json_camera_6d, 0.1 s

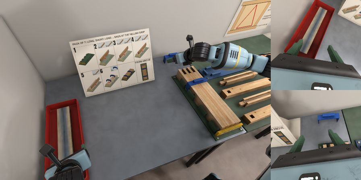R 232 -178 885, -29 -5 96, 92 -31 26, 82. L -224 225 532, -36 4 93, 84 -41 34, 85. Base. Camera 699, 1 -63 -77
{"right": {"position": [0.232, -0.178, 0.885], "rotation": [-0.280, -0.951, -0.133, 0.916, -0.306, 0.258], "gripper": 0.082}, "left": {"position": [-0.224, 0.225, 0.532], "rotation": [-0.396, -0.911, -0.118, 0.844, -0.412, 0.344], "gripper": 0.085}, "base": [0.000, 0.000, 0.000]}

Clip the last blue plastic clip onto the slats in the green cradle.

{"right": {"position": [0.244, -0.211, 0.921], "rotation": [-0.233, -0.965, -0.125, 0.942, -0.255, 0.217], "gripper": 0.082}, "left": {"position": [-0.224, 0.225, 0.532], "rotation": [-0.396, -0.911, -0.118, 0.844, -0.412, 0.344], "gripper": 0.085}, "base": [0.000, 0.000, 0.000]}
